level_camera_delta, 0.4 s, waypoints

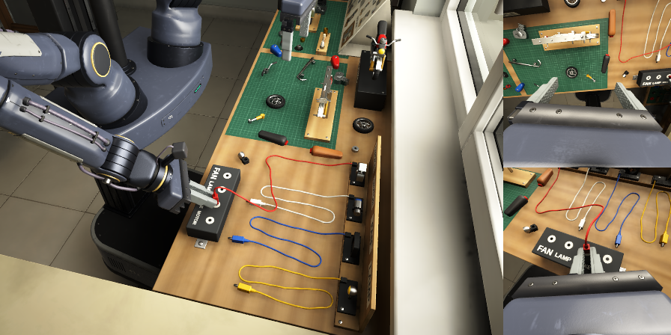R -90 669 530, 70 70 13, 20 -1 -98, 11. L 105 479 852, 0 100 0, -41 0 -91, 110. Base. Camera 1486, 0 73 68, 100 0 0

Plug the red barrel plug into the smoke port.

R499513500500500502489 L500500500 B500500500
